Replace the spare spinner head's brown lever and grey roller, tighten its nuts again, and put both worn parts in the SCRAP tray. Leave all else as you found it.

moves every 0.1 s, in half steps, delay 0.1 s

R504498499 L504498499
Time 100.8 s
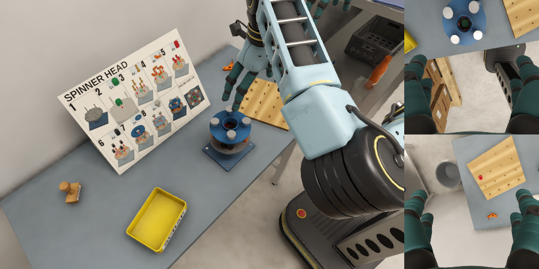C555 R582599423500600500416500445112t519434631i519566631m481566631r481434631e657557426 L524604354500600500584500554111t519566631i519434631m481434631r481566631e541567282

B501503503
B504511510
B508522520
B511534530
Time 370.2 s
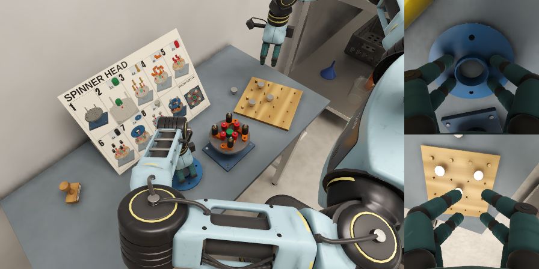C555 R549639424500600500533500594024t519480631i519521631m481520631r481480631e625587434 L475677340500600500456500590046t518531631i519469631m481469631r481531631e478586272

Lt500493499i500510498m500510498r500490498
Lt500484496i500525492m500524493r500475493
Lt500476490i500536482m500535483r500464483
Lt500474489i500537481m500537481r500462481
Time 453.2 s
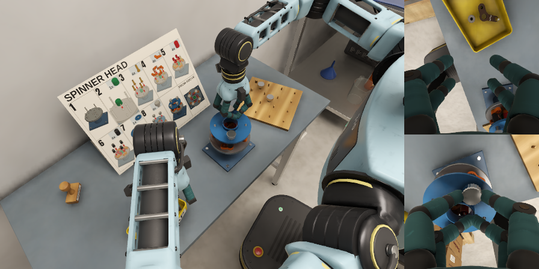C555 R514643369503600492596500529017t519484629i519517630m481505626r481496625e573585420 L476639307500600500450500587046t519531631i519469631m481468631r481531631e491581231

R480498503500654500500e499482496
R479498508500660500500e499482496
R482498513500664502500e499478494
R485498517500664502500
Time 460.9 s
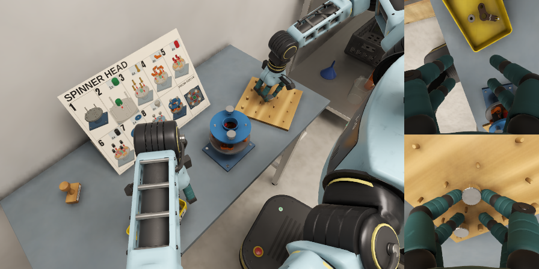C555 R551672415496600507417500445022t519481632i519519632m481516631r481483631e622590434 L476639307500600500450500587046t519531631i519469631m481468631r481531631e491581231

Rt500514494i500478490m500482491r500518492
Rt500515494i500476489m500482491r500518491
Rm500487494r500513494
R502494500t500515495i500476490m500491496
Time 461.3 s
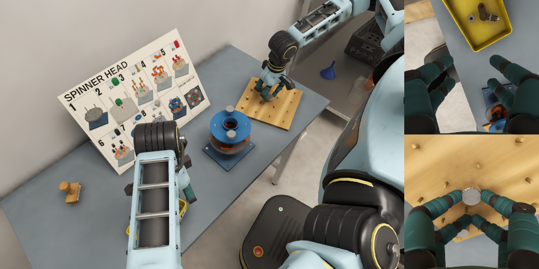C555 R551673415496600507417500445019t519482630i519517631m481505626r481494626e622590434 L476639307500600500450500587046t519531631i519469631m481468631r481531631e491581231

R502486500
R500472498500496500500
R495456493500490500500
R478438477500468500500
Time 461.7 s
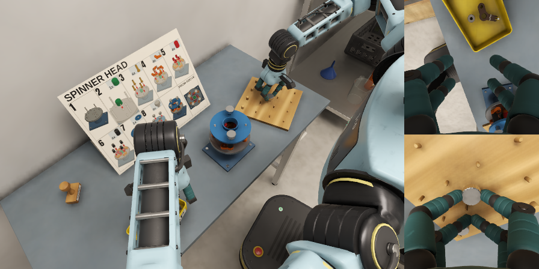C555 R551670415496600507417500444019t519483631i519517631m481505626r481494627e623590434 L476639307500600500450500587046t519531631i519469631m481468631r481531631e491581231

R461422460500442500500
R436412438500408500500
R421404418500380500500e412450493
R412402404500360500500e398446487
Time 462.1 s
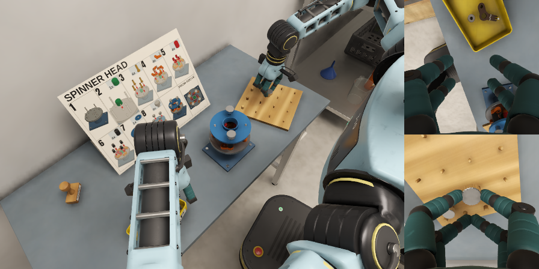C555 R545659409494600505439500421019t519483631i519517631m481505626r481494627e615585434 L477639307500600500450500587046t519531631i519469631m481468631r481531631e491581231

R411400396500352500500e393446480
R414404391500348500500e390456472
R416408391498348500500e388462465
R417420386498346500500e385472457
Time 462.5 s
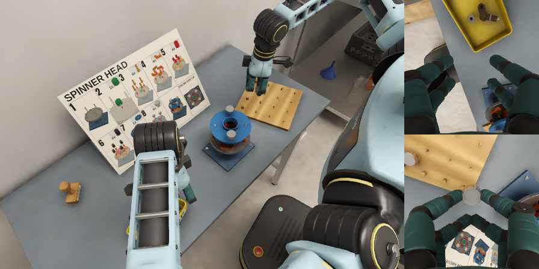C555 R530643393493600500513501401019t519483631i519517631m481505626r481494627e598577431 L476639307500600500450500587046t519531631i519469631m481468631r481531631e491581231

R415434385498346502500e381482447
R415452383498346502500e378494438
R413468383498348502500e376502426
R416482389498354500500e383512421
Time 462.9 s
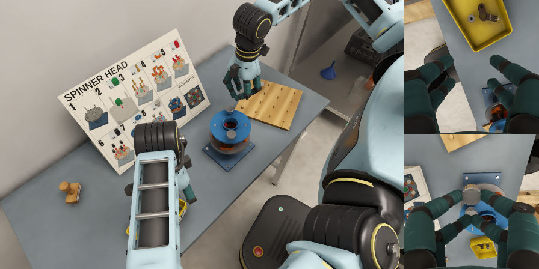C555 R519634378495600495575500434019t519483631i519517631m481505626r481494627e584574425 L476639307500600500450500587046t519531631i519469631m481468631r481531631e491581231

R421490398498364500500e392520417
R437496420498388502500e417522429
R456498443498416502500e441514443
R474500468498450502500e468512467
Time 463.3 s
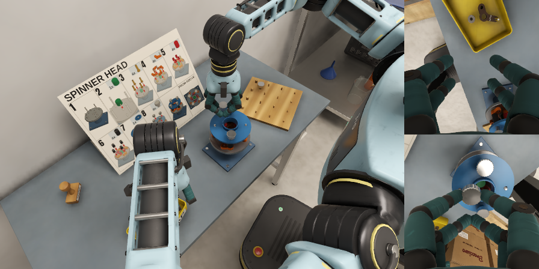C555 R505632360502600492600499509019t519483631i519517631m481505626r481494627e564577410 L476639307500600500450500587046t519531631i519469631m481468631r481531631e491581231

hold
hold
R502500502500498502500
R502500502
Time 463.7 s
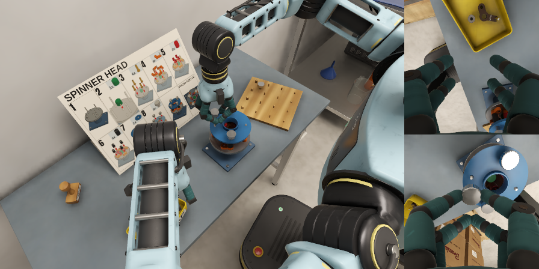C555 R502632358503600492597500525019t519483631i519517631m481505626r481494627e562578408 L476639307500600500450500587046t519531631i519469631m481468631r481531631e491581231

hold
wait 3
R505498503
hold
hold
